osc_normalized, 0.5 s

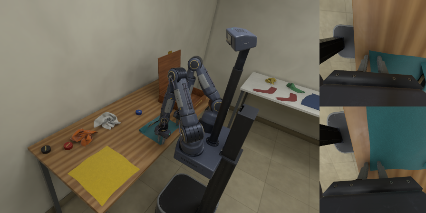R 291 -130 15, 0 0 -100, 100 -1 0, 26. L 296 125 14, 0 0 -100, 100 0 0, 26. Base. Camera -204 1045 1006, 43 -72 -55, -82 -57 11

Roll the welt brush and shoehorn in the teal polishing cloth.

[0.011, 0.000, -0.021, 0.000, 0.000, 0.000, 0.63, 0.012, -0.001, -0.019, 0.000, 0.000, 0.000, 0.63, 0.000, 0.000, 0.000]
